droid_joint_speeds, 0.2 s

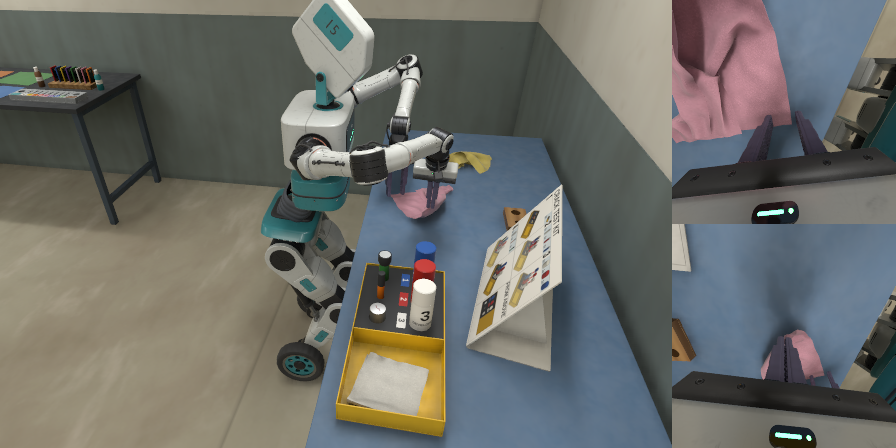R joints 121 46 -114 109 -63 71 -29, 430 -151 92, 1 24 -97, -99 11 2, 2. L joints 116 15 -109 120 -73 68 30, 311 22 26, 0 0 -100, -92 -38 0, 42. Torso joints 280. Base. Camera 331 -1447 888, -14 81 -57, 99 16 -1

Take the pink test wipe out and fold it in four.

[0.00, 0.00, 0.00, 0.00, 0.00, 0.00, 0.00, 0.97, -0.02, -0.01, -0.02, 0.00, -0.03, -0.02, 0.01, 0.67, 0.000, 0.000, 0.000, 0.00]
